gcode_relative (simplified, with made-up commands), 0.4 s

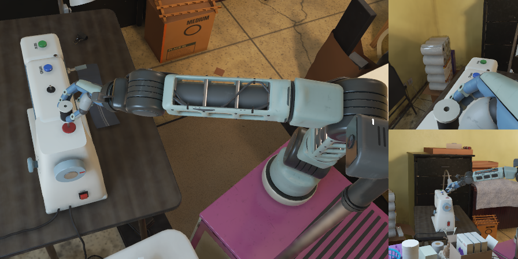R 654 505 341, 18 68 -71, 97 -25 0, 23, tips 12 20 104, 20 56 105, 5 56 105, -9 36 47, -18 35 43. Camera 147 731 1093, 32 -47 -82, -66 -73 15

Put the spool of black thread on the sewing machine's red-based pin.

G91 G1 X0.1 Y0.2 Z-9.5 A0.0 B0.0 C0.0 S8.4
